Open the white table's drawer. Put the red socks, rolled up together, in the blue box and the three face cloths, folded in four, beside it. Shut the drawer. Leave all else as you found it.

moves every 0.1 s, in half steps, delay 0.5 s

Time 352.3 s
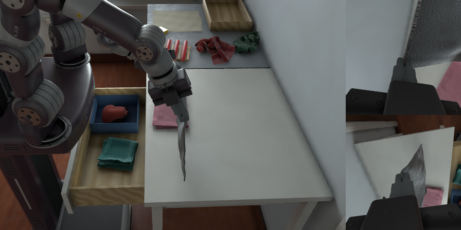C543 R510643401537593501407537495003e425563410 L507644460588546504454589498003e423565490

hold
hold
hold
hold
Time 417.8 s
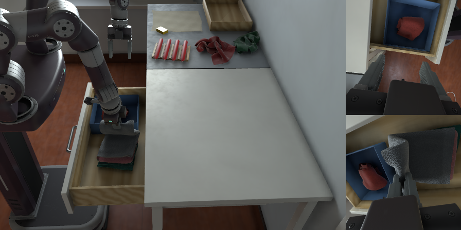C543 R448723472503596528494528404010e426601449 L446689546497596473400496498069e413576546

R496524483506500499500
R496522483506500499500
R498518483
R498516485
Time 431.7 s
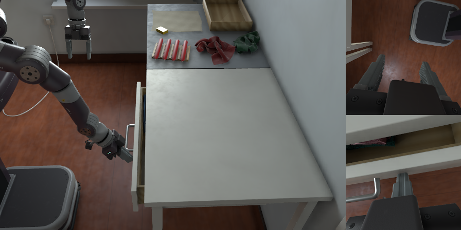C543 R464741446557582503506499400000e402630440 L403689543497596473400496498069e371575544

R523490499
R523490499501500496500
R523490499
R523490499
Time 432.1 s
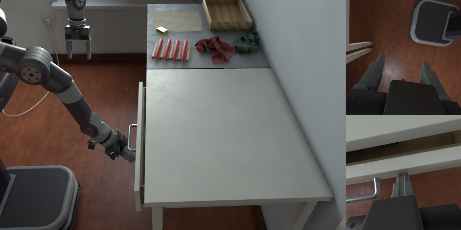C543 R466741447557582503505499400000e403631440 L403689543497596473400496498069e371575544

R523490499
R523490499
R523490499
R523490499
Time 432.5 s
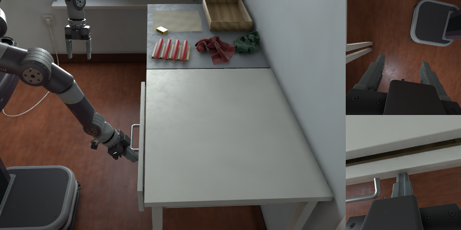C543 R469741447557582503505500400000e403632440 L403689543497596473400496498069e371575544

R522490501
R522490501
R520490501
R518490500
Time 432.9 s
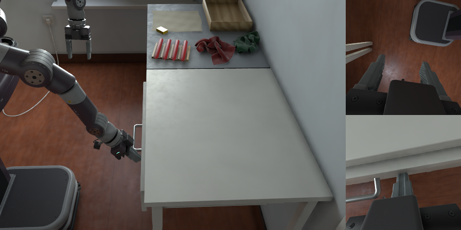C543 R471741447557582503505500400000e404633440 L403689543497596473400496498069e371575544

R516490500
R518490500
hold
R516488500
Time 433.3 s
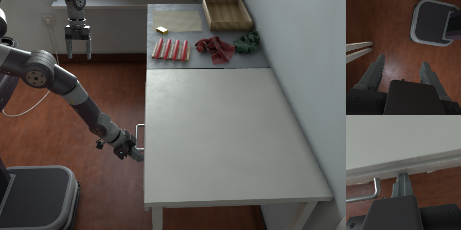C543 R473741447557582503505500400000e405634440 L403689543497596473400496498069e371575544

R516488500
R518488500
hold
R516488500
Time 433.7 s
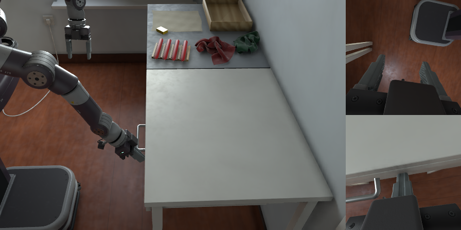C543 R475741447557582503505500400000e406634440 L403689543497596473400496498069e371575544

R518488500
hold
R516488500
R516488500
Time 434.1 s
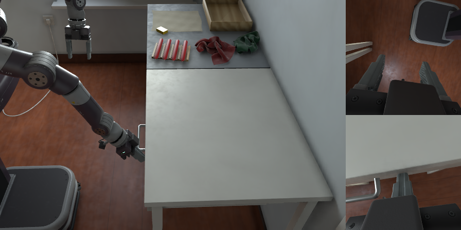C543 R476741447557582503505500400000e406634440 L403689543497596473400496498069e371575544

R518488500
R518488500
R518488500
R520488501
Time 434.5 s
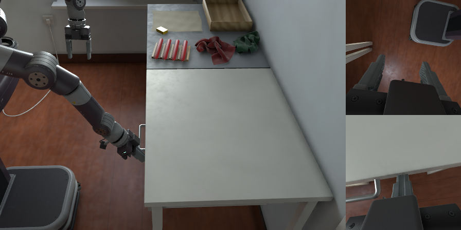C543 R476741447557582503505500400000e406635440 L403689543497596473400496498069e371575544

hold
R500500500500500500500
hold
hold
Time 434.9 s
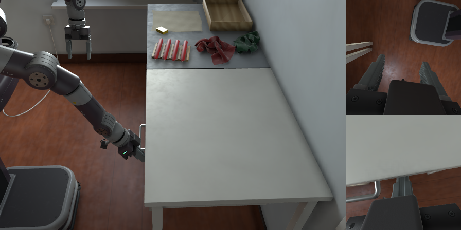C543 R477741447556583503505500400000e407635440 L403689543497596473400496498069e371575544

hold
hold
hold
R488496497500500500510
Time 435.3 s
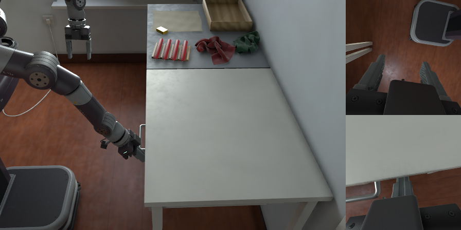C543 R477741447556583503505500400000e407635440 L403689543497596473400496498069e371575544

R474492496500500500511
R458488494
R446484493500500500513
R442478492501500504500
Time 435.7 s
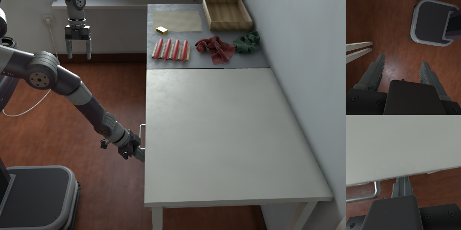C543 R477741447556583503505500400000e407635440 L403689543497596473400496498069e371575544

R442472492500500508513
R440466492500500510500
R442462492500500510513
R444458493500500510500
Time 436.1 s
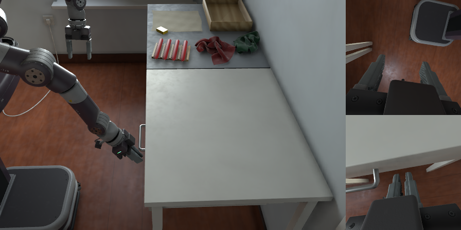C543 R469739446556583503505500400024e403630440 L403689543497596473400496498069e371575544

R444456493500500510508
R446456493500500510500
R446456493499500512505
R449454492499500512500
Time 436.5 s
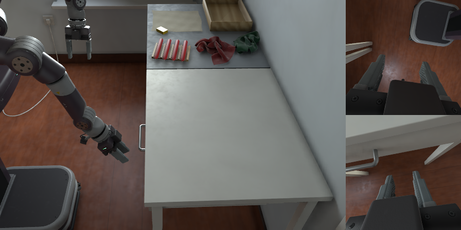C543 R458733445552586503505500400049e399622439 L403689543497596473400496498069e371575544

R450452492499500512505
R454454493499498512500
R458458494500498510500
R468464494500500508500
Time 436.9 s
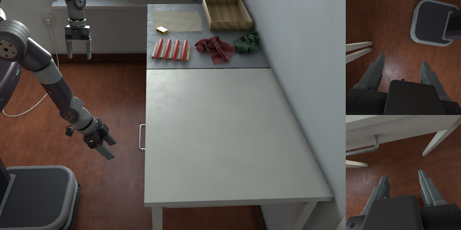C543 R445723443544590502505500400063e391607438 L403689543497596473400496498069e371575544

R476472496501500506500
R486486497501500504500
R497494497500500502503
hold
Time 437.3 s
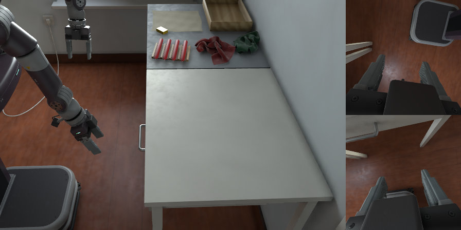C543 R436714442538592502506500400068e386598437 L403689543497596473400496498069e371575544

R498500500
hold
hold
hold
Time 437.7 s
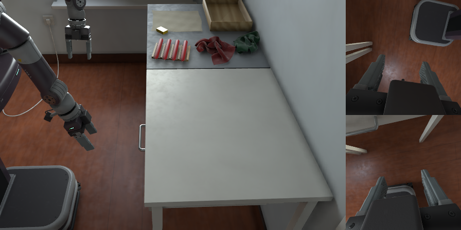C543 R432709441535594502506500400068e383592436 L403689543497596473400496498069e371575544

hold
hold
hold
hold
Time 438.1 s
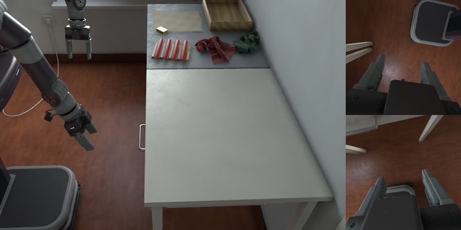C543 R432709441534594502506500400071e384591437 L403689543497596473400496498069e371575544

hold
hold
hold
hold
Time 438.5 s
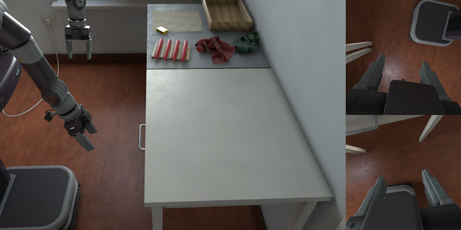C543 R432709441534594502506500400071e384591437 L403689543497596473400496498069e371575544

hold
hold
hold
hold
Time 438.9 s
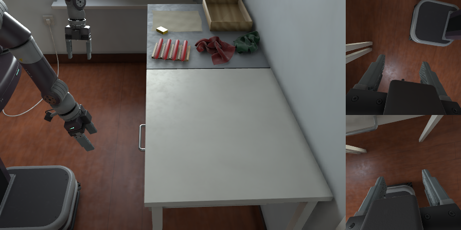C543 R432709441534594502506500400071e384591437 L403689543497596473400496498069e371575544

done
